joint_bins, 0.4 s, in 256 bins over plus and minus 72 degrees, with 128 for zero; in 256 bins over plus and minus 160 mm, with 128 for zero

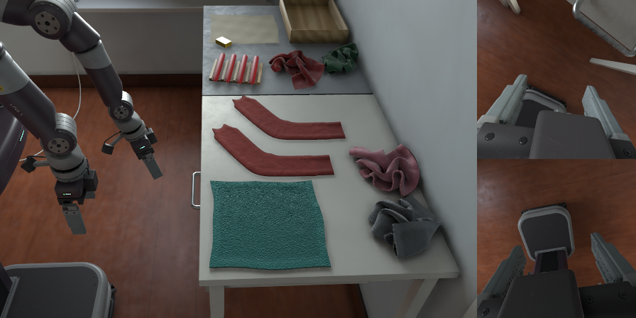R joints -14 0 42 114 0 23 13, 327 -125 251, 0 0 -100, 0 -100 0, 94. L joints -3 18 71 74 17 0 8, 442 167 113, 28 -2 -96, 34 -93 12, 81. Torso joints 678. Base. Camera 623 -796 1015, 6 74 -67, 100 -6 2

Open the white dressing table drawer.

128 129 126 129 128 128 128 255 124 123 159 98 126 116 154 200 126 128 128 128
